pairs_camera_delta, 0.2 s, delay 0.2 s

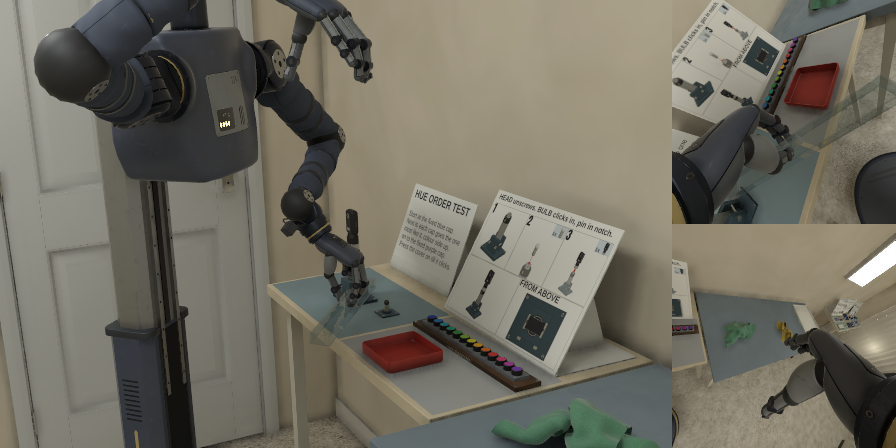R -13 -215 1225, 4 97 25, 92 6 -38, 96, tips 15 -12 123, 21 106 124, 4 106 125, -13 107 122, -28 104 102. L 20 155 1848, 4 97 25, -95 -4 32, 8, tips 16 -37 123, 23 -60 125, 7 -60 124, -10 -43 56, -22 -42 51. Base. Camera 705, -4 -97 -25

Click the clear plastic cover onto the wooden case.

R: position x=+0 y=+0 z=+0 | L: position x=+72 y=-12 z=-29 rotation rx=-0.5 ry=-12.6 rz=-3.4 grip=-8 thumb thumb_x=+3 thumb_y=-27 thumb_z=-13 index index_x=-2 index_y=+15 index_z=-6 middle middle_x=-1 middle_y=+14 middle_z=-7 ring ring_x=+0 ring_y=+0 ring_z=+0 little little_x=+1 little_y=+1 little_z=+0 | base forward=+0 left=+0 turn_left=+0.0
